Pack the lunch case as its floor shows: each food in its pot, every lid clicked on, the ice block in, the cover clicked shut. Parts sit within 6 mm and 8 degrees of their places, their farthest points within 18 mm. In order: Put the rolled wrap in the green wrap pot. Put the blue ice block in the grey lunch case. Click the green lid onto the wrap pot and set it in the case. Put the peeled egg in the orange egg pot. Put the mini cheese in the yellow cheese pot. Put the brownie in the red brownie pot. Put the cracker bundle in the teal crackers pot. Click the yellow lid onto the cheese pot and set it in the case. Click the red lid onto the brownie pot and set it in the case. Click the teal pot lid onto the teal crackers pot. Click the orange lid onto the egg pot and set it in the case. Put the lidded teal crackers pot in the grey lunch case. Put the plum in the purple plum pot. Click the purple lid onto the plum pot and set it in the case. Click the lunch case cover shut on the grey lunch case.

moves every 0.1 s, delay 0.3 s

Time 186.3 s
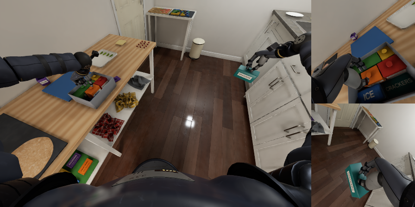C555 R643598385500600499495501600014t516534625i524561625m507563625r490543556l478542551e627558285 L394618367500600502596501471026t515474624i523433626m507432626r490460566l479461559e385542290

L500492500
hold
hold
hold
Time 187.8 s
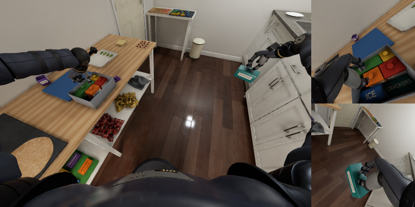C555 R643598385500600499495501600014t515534625i523561625m507563625r490543556l478542551e627558285 L394613367500600502596501471026t515474624i523433626m507432626r490460566l479461559e385540289

R497498500 B499500549
R498499500 L499500499 B498500556
R499499500 L499499499 B498500563
R499499500 L499499499 B498500568
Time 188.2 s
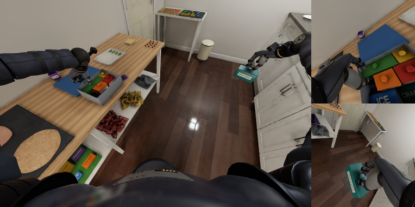C555 R643598385500600499495501600014t515534625i523561625m507563625r490543556l478542551e627558285 L394613367500600502596501471026t515474624i523433626m507432626r490460566l479461559e385540289

B498500573
B498500576
L499500499 B498500578
B498500578
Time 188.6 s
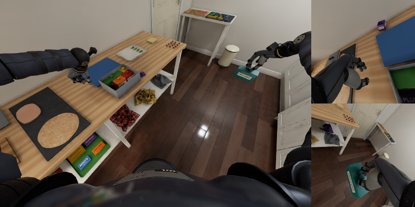C555 R642598385500600499495501600014t515534624i523561625m507563625r490543556l478542551e626558285 L393613367500600502596501471026t515474624i523433626m507432626r490460566l479461559e384540289

B498500577
B497500575
B497500572
Rt502510497 B498500567
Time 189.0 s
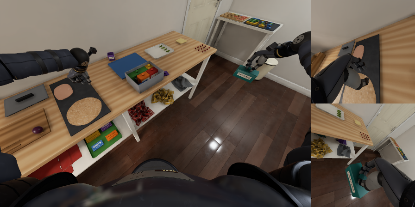C555 R642598385500600499495501600014t515534624i523561625m507563625r490543556l478542551e627558285 L393613367500600502596501471026t515474624i523433626m507432626r490460566l479461559e384540288

B499500560
B499500552
L501500501 B498500545
R501499499 B498500536
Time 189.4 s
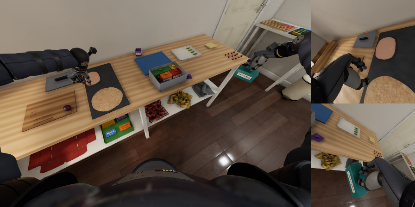C555 R642598385500600499495501600014t515534624i523561625m507563625r490543556l478542551e627558285 L393613367500600502596501471026t515474624i523433626m507432626r490460566l479461559e385540289

R501499498 L501499499 B499500526
R502499498 L501499500 B500500516
R503500499 L502499501 B500500507
B501500507
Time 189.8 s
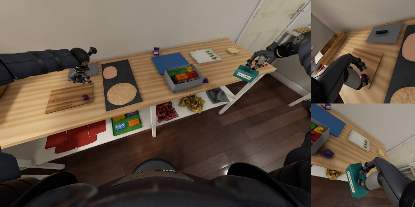C555 R642598385500600499495501600014t515534624i523562625m507563625r490543556l478542551e627558285 L393613367500600502596501471026t515474624i523433626m507432626r490460566l479461559e385540289

R501500499 B503500512
B504500514
hold
L499501500
